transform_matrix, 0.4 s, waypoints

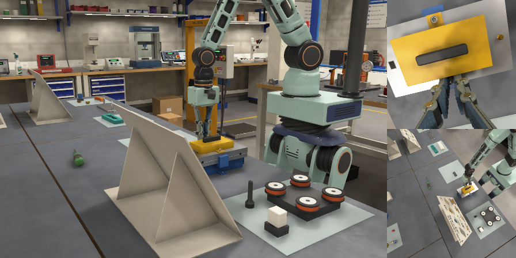R 405 -102 96, 0 0 -100, 100 0 0, 11. Base. Camera 1080 872 442, -53 -81 -26, -84 55 0
matrix: 0.003 1.000 0.002 0.405 1.000 -0.003 0.004 -0.102 0.004 0.002 -1.000 0.096; gripper: 0.011
base: 0.000 0.000 0.000

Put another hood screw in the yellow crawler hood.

matrix: 0.010 1.000 -0.001 0.405 1.000 -0.010 0.002 -0.102 0.002 -0.001 -1.000 0.100; gripper: 0.022
